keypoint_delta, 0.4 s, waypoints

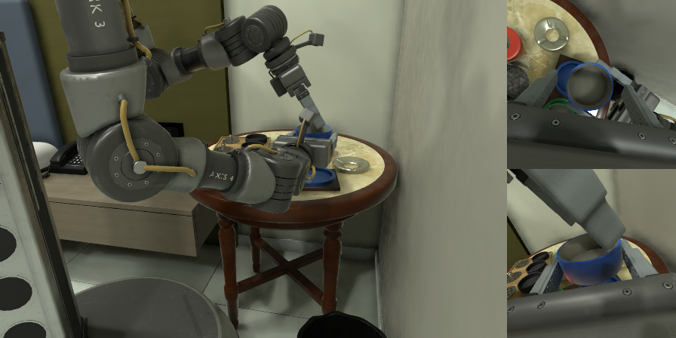R 126 262 807, 38 0 92, 92 0 -38, 79. L 124 211 805, 50 87 2, 3 0 -100, 96. Base. Camera 532, -1 38 92, 100 4 0

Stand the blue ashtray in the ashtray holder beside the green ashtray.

R500500500509500496491500504 L500531500501499500501500500 B500500500
